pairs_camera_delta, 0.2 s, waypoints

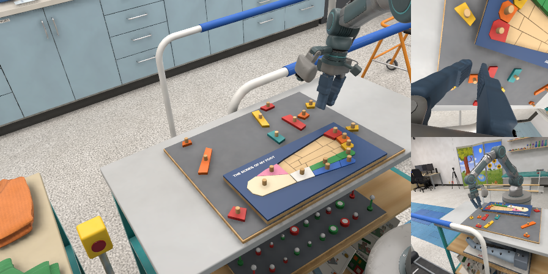R 364 -102 1156, -9 88 47, -84 18 -51, 17. Base. Camera 1508, -11 -81 -58

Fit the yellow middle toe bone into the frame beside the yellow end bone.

position x=-14 y=-32 z=+47 rotation rx=-0.2 ry=-4.9 rz=-3.4 | base forward=+0 left=+0 turn_left=+0.0
